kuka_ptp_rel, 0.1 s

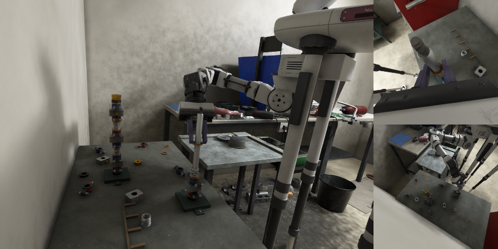R joints -7 101 -89 120 -60 43 -28, 271 478 975, -58 40 -71, 58 82 -1, 30. Torso joints 604. Base. Camera -127 906 1167, 70 -67 -25, -67 -74 8

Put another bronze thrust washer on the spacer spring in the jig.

PTP_REL {A1 -0.33, A2 -1.23, A3 -2.56, A4 0.06, A5 -1.97, A6 -1.61, A7 -0.42}
GRIP(0.0)
